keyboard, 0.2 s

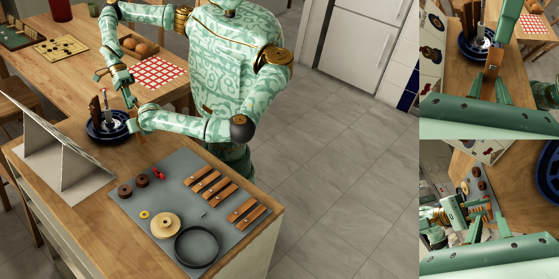R -266 833 1119, 35 71 -61, -35 70 62, 30. L -234 888 1061, -36 71 61, 86 0 50, 27. Base. Camera 1033, 2 66 75, 100 -4 0

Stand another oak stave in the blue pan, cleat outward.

R> d4 f11 s8 k1 q1 l1 x6 L> x10
